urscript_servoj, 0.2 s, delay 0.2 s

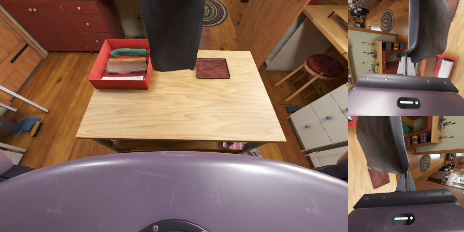R joints 142 22 -119 78 -59 14 58, 656 -105 509, 73 11 -67, 67 0 74, 4. L joints 139 26 -114 78 -60 12 54, 656 109 509, 73 -17 -67, -68 0 -74, 3. Torso joints 710. Base. Head 0 63. Camera 97 0 605, 46 0 -89, 0 -100 0
servoj([2.4861, 0.3773, -2.0738, 1.3560, -1.0382, 0.2403, 1.0151]) # right
rq_move(246) # right
servoj([2.4314, 0.4491, -1.9823, 1.3611, -1.0559, 0.2171, 0.9511]) # left
rq_move(248) # left
set_torso([0.710])
set_base([0.000, 0.000, 0.0000])
set_head([-0.0006, 1.0996])

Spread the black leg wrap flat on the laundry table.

servoj([2.3700, 0.2865, -2.1091, 1.1460, -0.9310, 0.2047, 0.9350]) # right
servoj([2.3308, 0.3609, -2.0291, 1.1610, -0.9262, 0.1920, 0.8742]) # left
rq_move(247) # left
set_base([0.000, 0.000, -0.0001])
set_head([0.0004, 1.0993])
